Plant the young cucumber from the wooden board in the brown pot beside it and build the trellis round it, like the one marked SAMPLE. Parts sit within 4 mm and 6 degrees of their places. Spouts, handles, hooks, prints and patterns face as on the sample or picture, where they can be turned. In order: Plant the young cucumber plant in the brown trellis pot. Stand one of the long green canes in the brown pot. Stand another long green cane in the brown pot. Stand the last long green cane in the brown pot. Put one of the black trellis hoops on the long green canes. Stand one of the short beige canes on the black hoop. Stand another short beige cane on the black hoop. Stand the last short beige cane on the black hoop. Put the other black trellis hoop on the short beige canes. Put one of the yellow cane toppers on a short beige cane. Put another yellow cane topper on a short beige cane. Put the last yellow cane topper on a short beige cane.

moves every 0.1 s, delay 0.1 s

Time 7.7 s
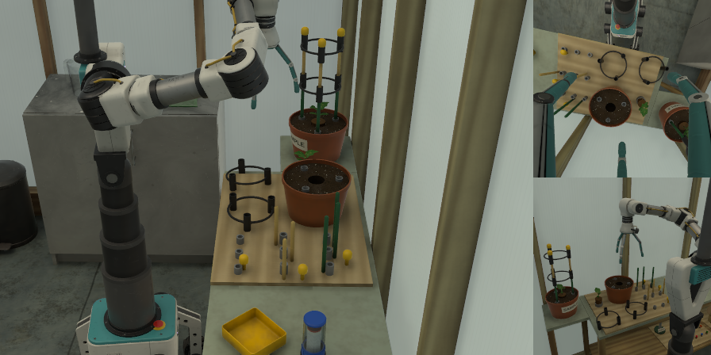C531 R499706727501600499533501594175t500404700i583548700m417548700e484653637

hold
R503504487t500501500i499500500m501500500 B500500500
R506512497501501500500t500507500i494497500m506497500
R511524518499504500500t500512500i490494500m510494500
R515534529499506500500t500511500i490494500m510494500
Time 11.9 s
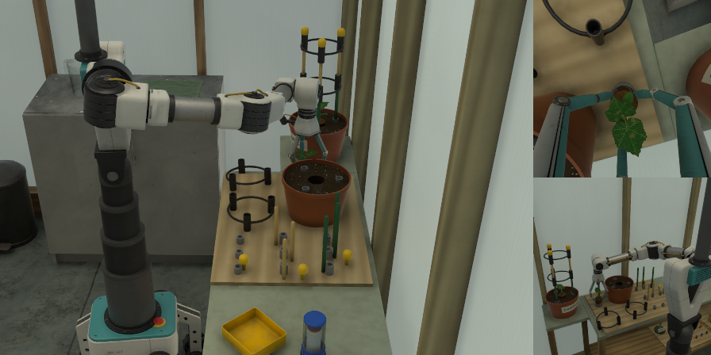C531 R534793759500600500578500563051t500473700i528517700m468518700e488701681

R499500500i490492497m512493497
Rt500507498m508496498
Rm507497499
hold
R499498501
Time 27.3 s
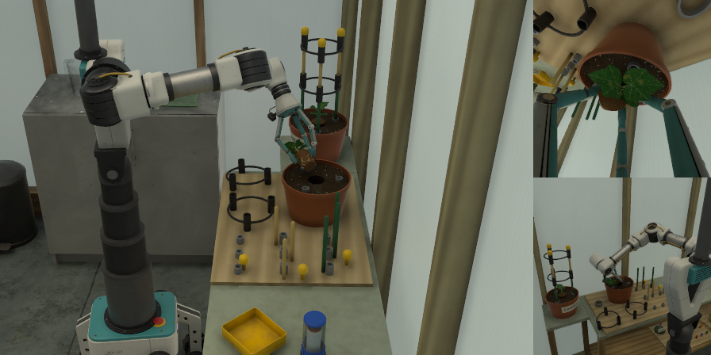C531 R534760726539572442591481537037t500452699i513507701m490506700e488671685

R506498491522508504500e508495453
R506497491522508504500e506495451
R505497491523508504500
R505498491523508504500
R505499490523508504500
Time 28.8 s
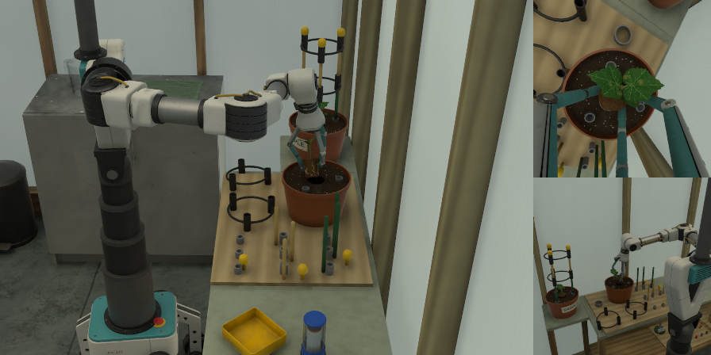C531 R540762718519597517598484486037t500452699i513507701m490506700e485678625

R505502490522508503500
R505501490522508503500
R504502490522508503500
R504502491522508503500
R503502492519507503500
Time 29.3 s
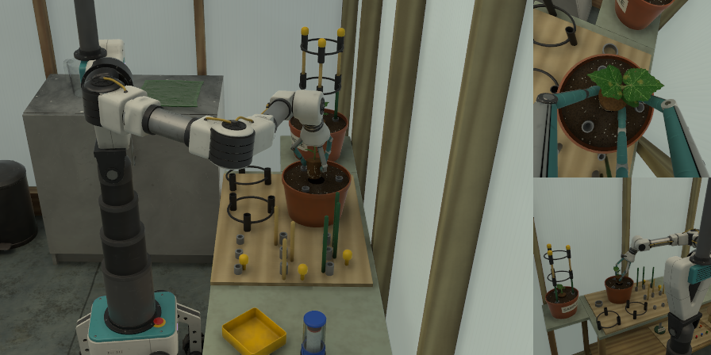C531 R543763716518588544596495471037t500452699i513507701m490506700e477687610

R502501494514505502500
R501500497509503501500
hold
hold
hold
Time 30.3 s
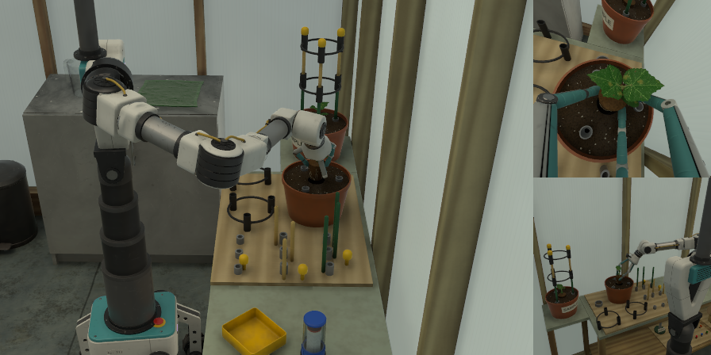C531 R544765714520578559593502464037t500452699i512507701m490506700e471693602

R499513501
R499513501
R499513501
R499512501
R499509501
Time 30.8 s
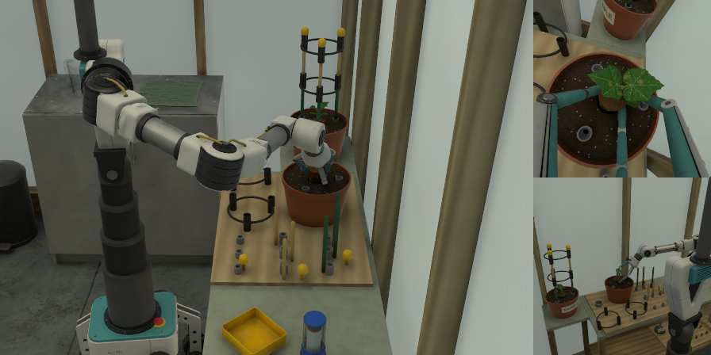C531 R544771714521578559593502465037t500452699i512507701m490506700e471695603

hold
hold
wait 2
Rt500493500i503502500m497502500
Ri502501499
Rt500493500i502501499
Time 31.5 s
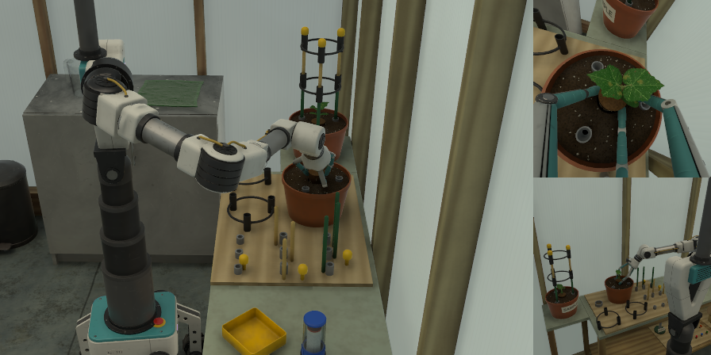C531 R544773714521578559593502464038t500450699i513507701m489506700e471696603

Rt500493500i503502500
Rt500493500
Rt500493500
Rt500493500m499499501
Rt500493500
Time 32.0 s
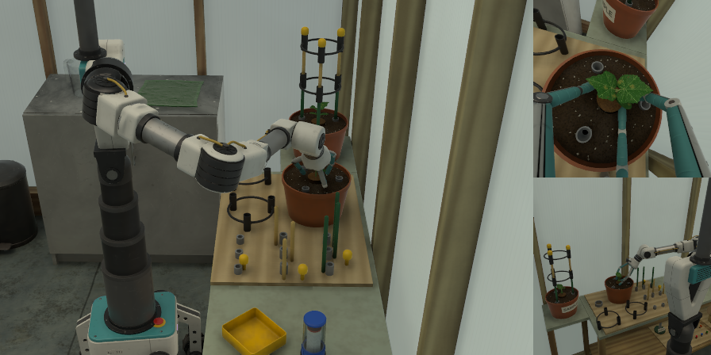C531 R544773714521578559593502464051t500438699i517509700m488507700e471696603

Rt500494500
Rt500495500
Rt500496500m499499500
Rt500496500
Rt500497500m498499499
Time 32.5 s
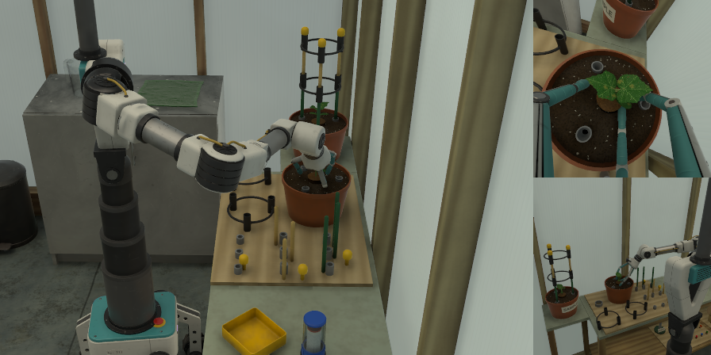C531 R544773714521578559593502464058t500427699i517509700m488507700e471696603

Rt500497500m498500499
Rt500497500
Rm499502501
Rm500502501
Rt500526500i520512500m478514501
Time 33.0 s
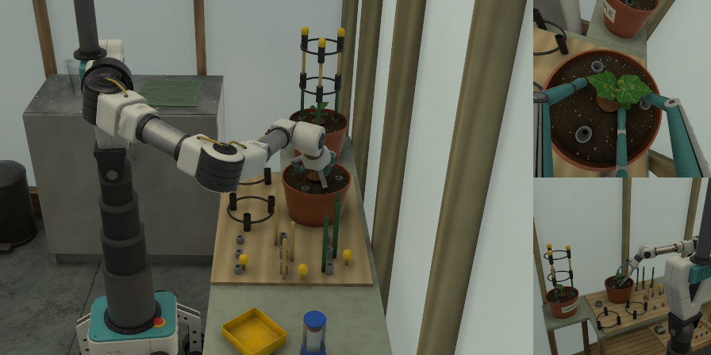C531 R544773714521578559593502464061t500423699i517509700m487507699e471696603

R501494498497499501500t500526500i528516499m460524498
R504490496494499502500i523514499m455525498
R506490494491499503500m457522498
R505493495489498503500m464517498
R503495497487498504500m469513498
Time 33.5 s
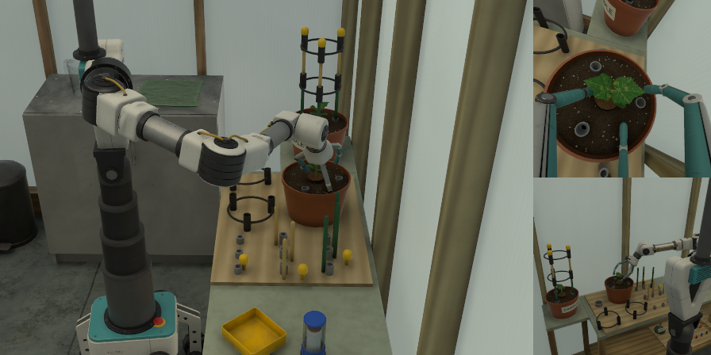C531 R545769713519582554594501465089t500449699i544525700m458528696e472694604

R500497498486498504500m476509499
R497498501485498505500m482505501
R495500502485498505500m490500502e516484526
R494500504484498505500m495498502
R493501506484498504500m500496502
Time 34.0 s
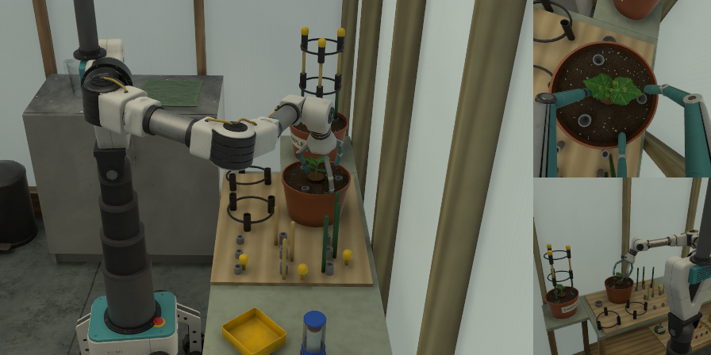C531 R545768712512592538595500468103t500449699i544526700m438535698e478688612

R492502508484498504500m505496502
R491502510484497504500m511494501
R491503510485497504500m515495500
R491504511485498504500m512496500
R491504511486498503500m507498500
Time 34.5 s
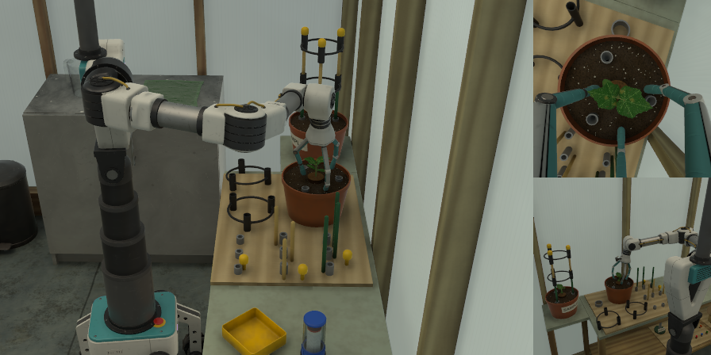C531 R542771713505598518596500472093t500449699i544526700m451527699e485683625

R491505511487498503500m503499500
R492505511489498503500
R494504510490499502500
R496503508
R497501505
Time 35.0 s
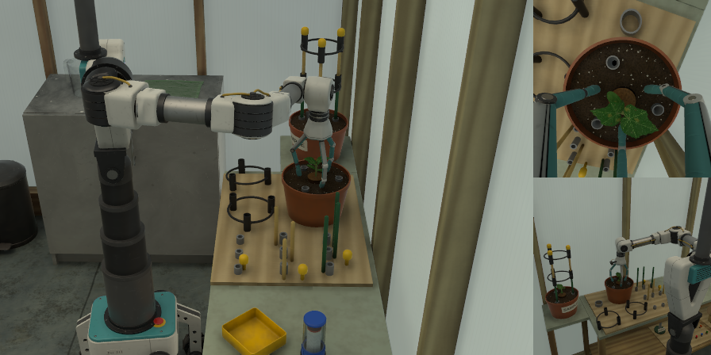C531 R539773716500600502596500474090t500449699i544526700m455526699e489682638

hold
hold
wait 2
R499501501t500505500i496497500m504497500
R500503501500500501500
Rt500505500i496497500m504498500
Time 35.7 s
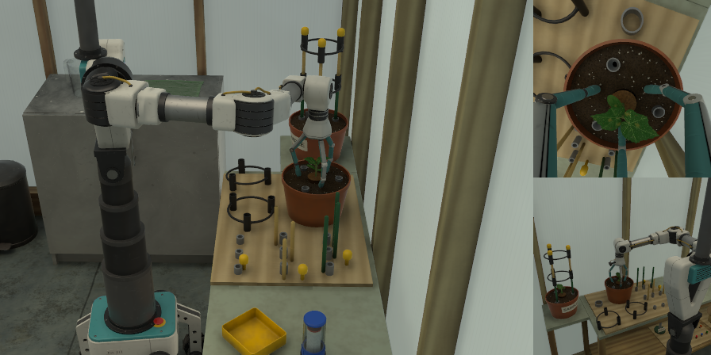C531 R539773717500600500596500474088t500450699i543525700m456525699e490682641

Rt500505500i496498500m505498500
Rt500505500i495498500
Rt500505500i495498500m504497500
Rt500505500i496497500m504497500
Rt500505500i496497500m504497500
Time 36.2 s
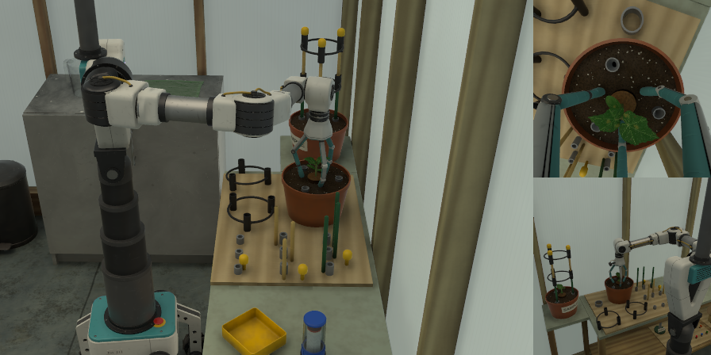C531 R539774717499600500596501474072t500459699i537521700m463522700e490682641

Rt500505500i496497500m504498500
Rt500505500i495498500m504498500
Rt500505500i495498500m504498500
Rt500505500i495498500m504498500
Rt500505500i496497500m504498500
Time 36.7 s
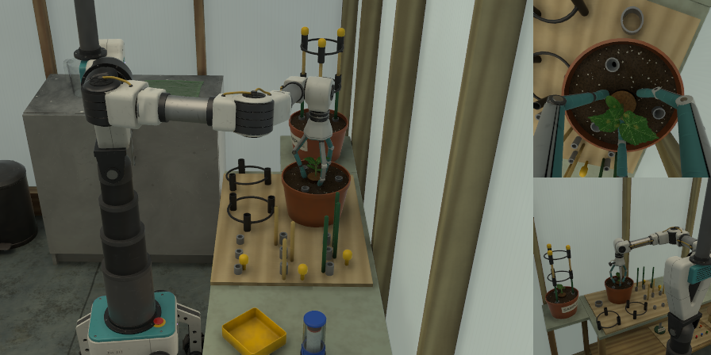C531 R539774717499600500596501474057t500467699i531518700m468518700e490682641

Rt500505500i496497500m504498500
Rt500505500i496497500m504497500
Rt500505500i496497500m504497500
Rt500501500i498499500m502499500
Rt500505498i493496498m507496498
Rt500509498i488493497m512493497
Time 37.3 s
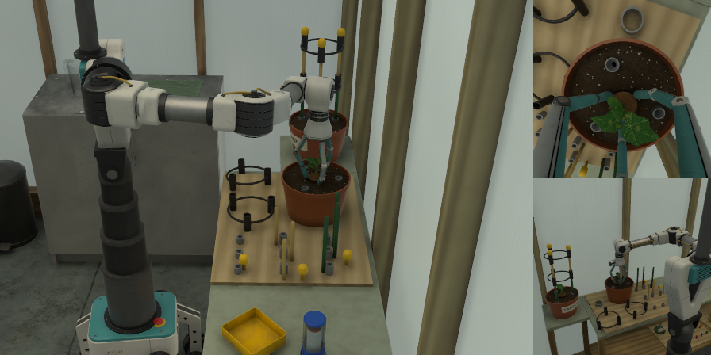C531 R539774717500600500596501474046t500473700i526515700m472516700e490682641

Rt500509498i489494497
Rt500508498m511494497
hold
R499497501499498500500
R499496500499496500500
R500495500500494500500
R500496500500493500500
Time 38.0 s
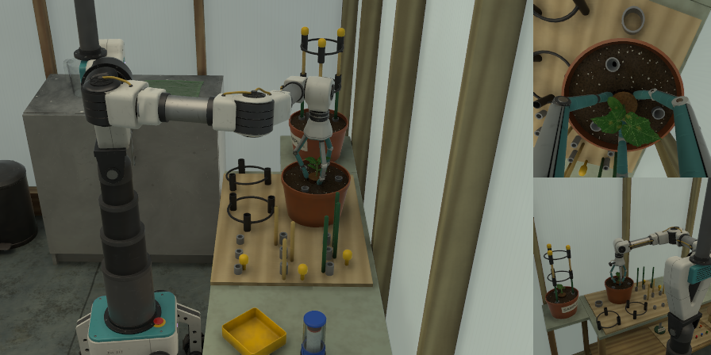C531 R539774717499600500597501475044t500475699i525515699m474516699e490682642

hold
hold
R499498501
hold
hold
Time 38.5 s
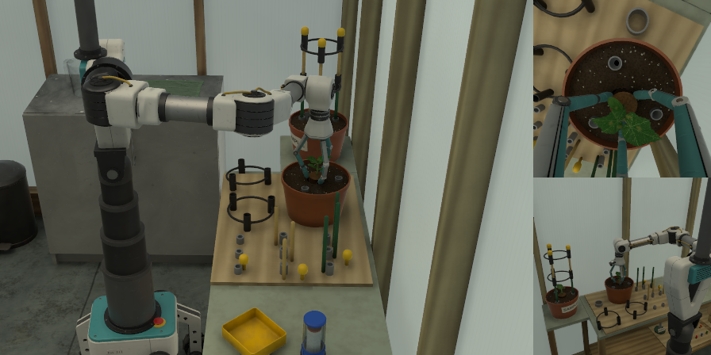C531 R539773717499600500598501481044t500474699i525515699m474516699e490682642

hold
R497501500500500499500
R496502500
hold
hold
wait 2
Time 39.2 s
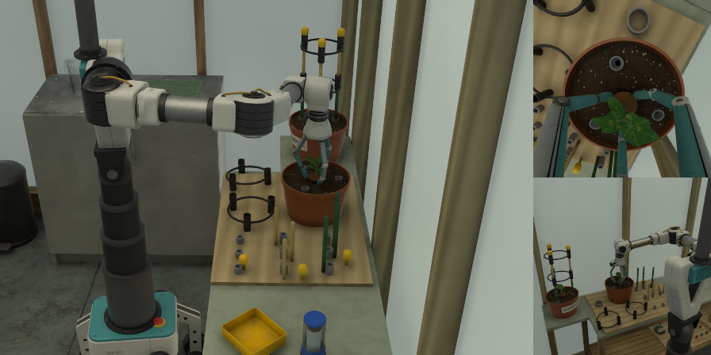C531 R538774717500600500598500481044t500475699i525515699m474516699e490682641

Rt500504499i494497499m505497499
R499497501t500499500i500500501m500500501e500495501
Ri501500500m499500500e500495501
R499497501t500498500i501501500m499501500
Rt500498500i502501499m499501499
Rt500497500m498501500
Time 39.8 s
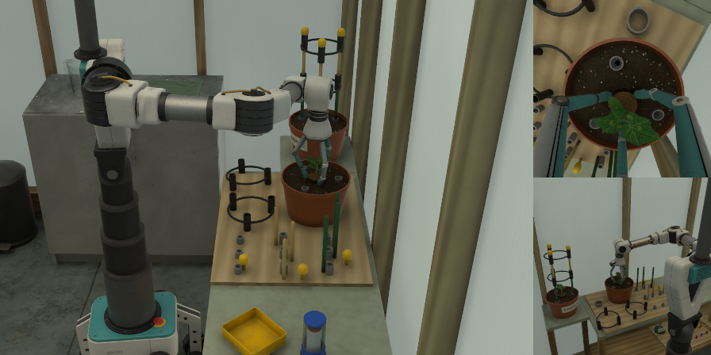C531 R538774717500600500598500481048t500473699i527516700m472517700e490681641

Rt500490500i507504500m493504500
Rt500485500i511506500m489506500
Rt500483500i514508500m486508500
Rt500487500i510506500m489506500
Rm495503500
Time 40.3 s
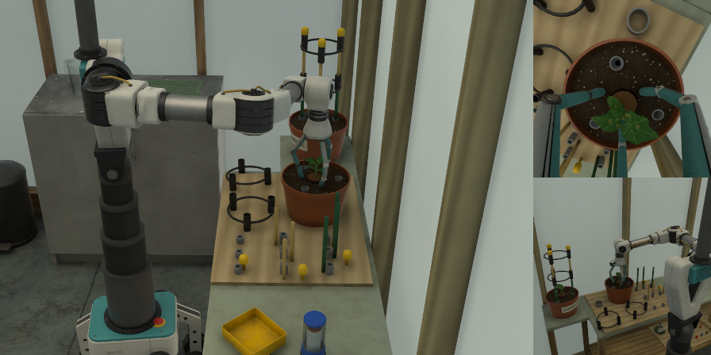C531 R538774717500600500598500481077t500456699i538522700m460523700e490681641

Rt500499500i501501500m500499500
Rt500498500i503501500m499500500
hold
Ri502501500
Rt500499500
R498494501
R498488501
R498477501
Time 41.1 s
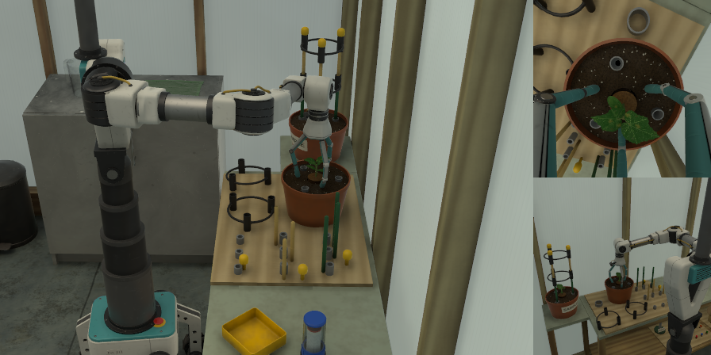C531 R538773717500600500598500481092t500447699i546526700m455526700e490681641

R499467501
R499461500
R498458500
R498462501
R498470501
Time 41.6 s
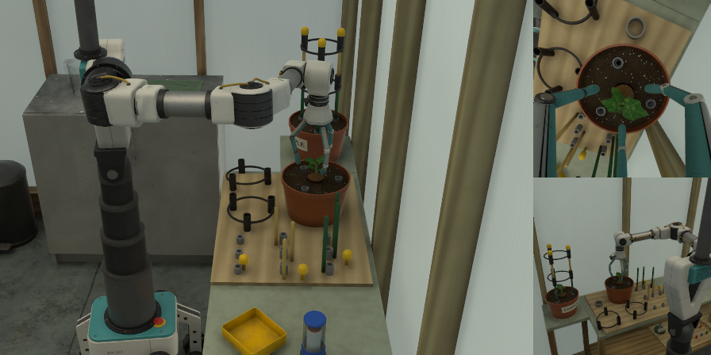C531 R538760717500600500598500481092t500447699i546526700m455526700e489675640

R498480501
hold
hold
hold
hold
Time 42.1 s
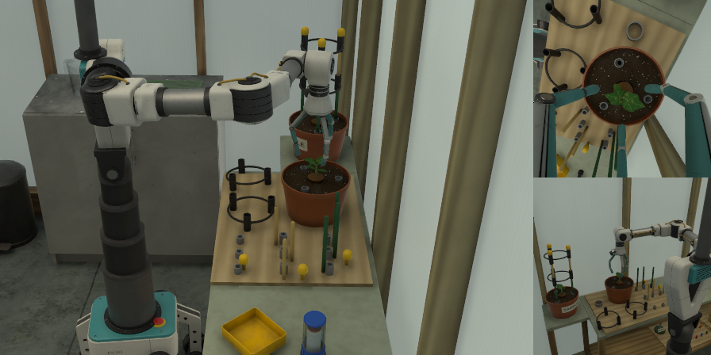C531 R538754717500600500598500481092t500447699i546526700m455526700e489672639

R501494498t500502500i499499500m501499500
R503490494500499500500t500508500i494497500m506497500
R507484485500496500500t500512500i490494500m510494500e496492489
R511482475500493500500t500512500i490494500m511494500e495492484
R514484463500489500500t500512500i489494500m511494500e493495476
R515489452500486500500t500502500i497499500m503499500e491499469
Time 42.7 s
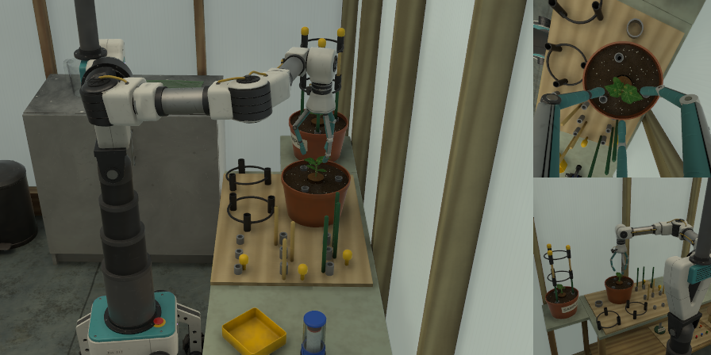C531 R540750712500600500599500485070t500459699i537521700m464521700e488670637

R515495445500483500500t500507499i491495498m508495498e488502463
R515499441500482500500t500503500i497498500m503498500e488503464
R514504439500482500500i496498500m504497500
R513507440499482499500i501500501m499501501
R511509445499484500500
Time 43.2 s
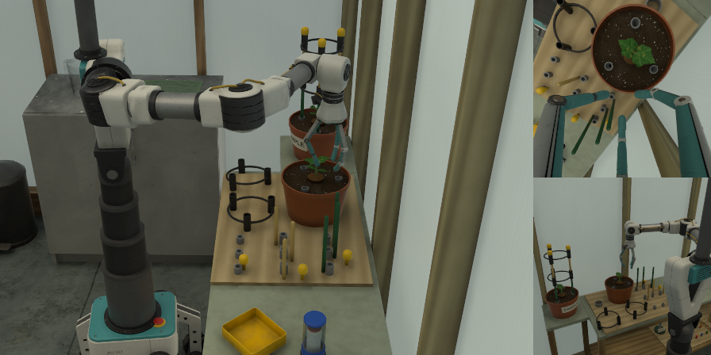C531 R546748691500600501600500507052t500468699i528516699m472516699e483670623

R509508453499487500500m499501500
R506507464500491500500
R504505474500494500500
R502503485
hold
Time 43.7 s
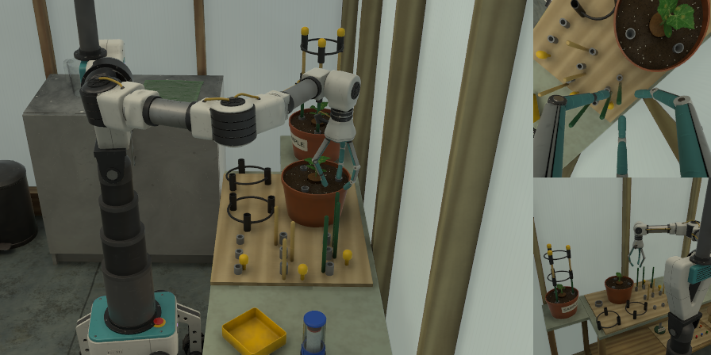C531 R550752672500600501597500524052t500468699i528516700m472516699e479673613

hold
hold
hold
R498504501t500505500i495497500m505497500
R499510501t500511500i490495500m509494500
R499520500t500512500i489494500m510494500e501506501
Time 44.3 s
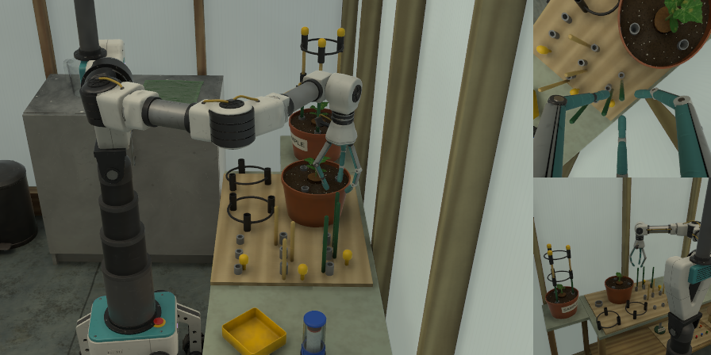C531 R550753670500600500597500525050t500469699i527515700m473516699e478674613

R499526500499500499500t500512500i489494500m510494500e502510501
R499527500t500512500i489494500m510494500e502511500
R498522500t500501499i498499499m502499499
R499514500t500507497i490494496m510494496
R499507501500500500500t500503500i497498500m504498500
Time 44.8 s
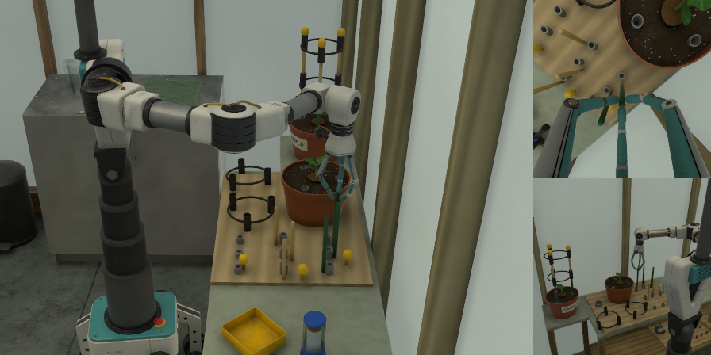C531 R550762670500600500597500525014t500487699i511507699m488507699e479677613

R499502501t500501501i499499501m501500501
Rt500500499i497499499m502499499
Rt500508496i487493494m512493494
Rt500515494i480489490m520489491
Ri481489491m520489491
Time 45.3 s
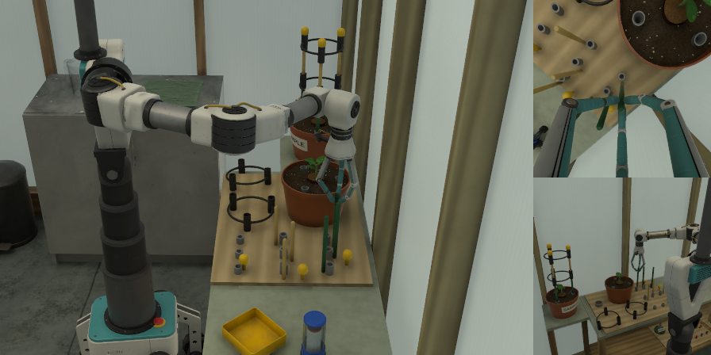C531 R550764670500600500597500525008t500489698i508504698m491505698e479678613

R498497501t500514495
R499491501
R499483501
R497471502500499500500
R494460503500497500500
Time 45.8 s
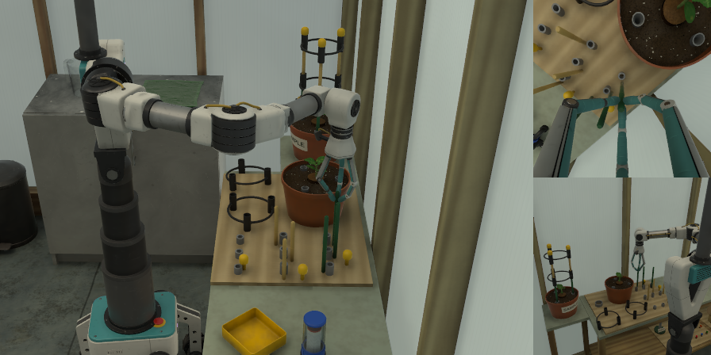C531 R550762670500600500597500525006t500490697i507504698m492505697e479677613

R490448506500495500500
R484440510500493500500e495474497
R476439517500492500500e494472497
R469441523500491500500e495473499
R463448530500491500500e496474502
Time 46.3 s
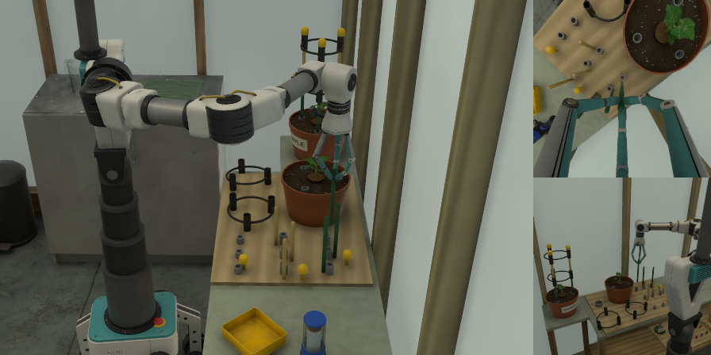C531 R546743673501600500595499532006t500490697i507504698m492505697e477669611

R459456536499490501500e498477506
R457465543499490501500
R457472549500490501500m518488491
R460479554500491500500
R464485558500491500500
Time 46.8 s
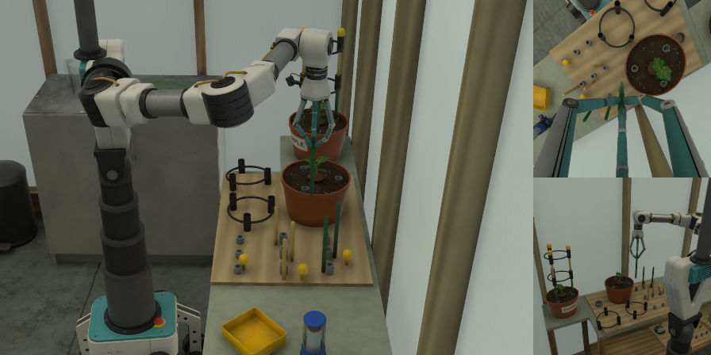C531 R531726687501600500590500544006t500490697i507504698m492505697e476659614

R470492563500491500500e514491537
R478497566500491501500e516493544
R491503568500491501500e517497551
R502507567500491501500
R513511559501492500500
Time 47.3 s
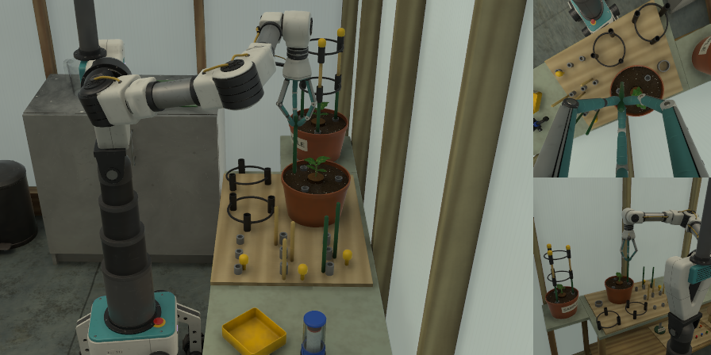C531 R522723712500600499584500555006t500489697i507504697m491505697e482656630

R520512550501493500500
R520510536
R517508525
R510505514500499499500
hold
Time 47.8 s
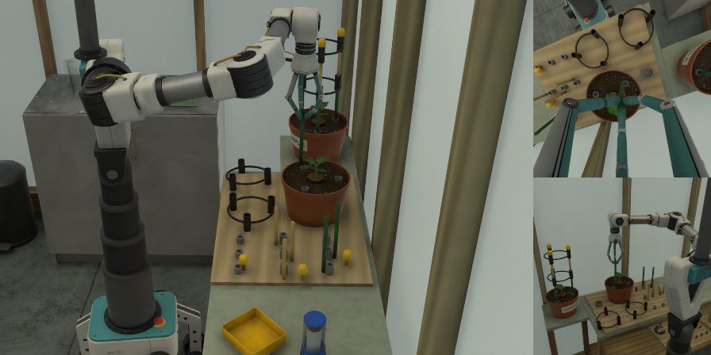C531 R529728731499600500579501562006t500489697i507504697m491505697e488659649

R501499502
hold
hold
R499504502500500499500
R500509503t500515495i481488491m520487491
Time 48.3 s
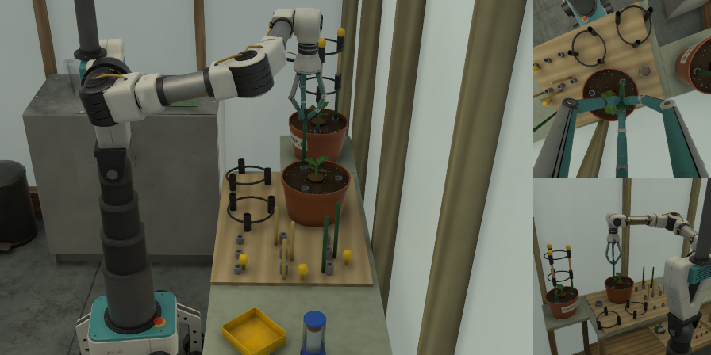C531 R530728732500600500578500562006t500489697i507504697m491505697e488659650

R499512503
R499513503
R499515502
R499517501e502507501
R499519501
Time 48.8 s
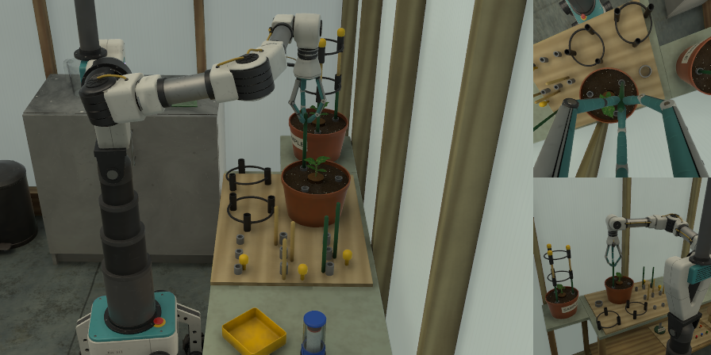C531 R531733733501600500578500562006t500489698i507504697m492504698e489662651

R498522501
R498528500t500515494i480489490m521489490
R499533500499500501500
R500533500
R499531500
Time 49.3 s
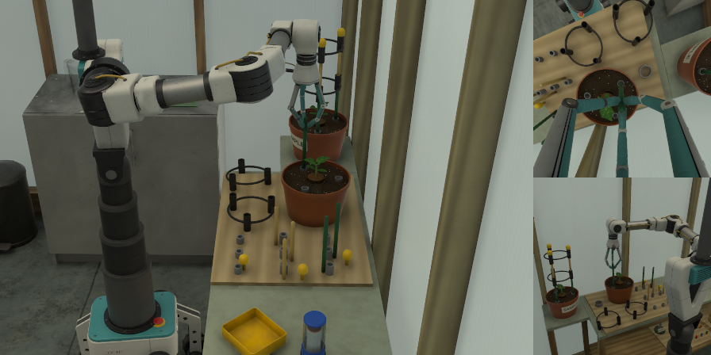C531 R531738733502600500578498562006t500490696i507504696m492505697e489664651

R498528500
R498527499
R498523499
hold
hold
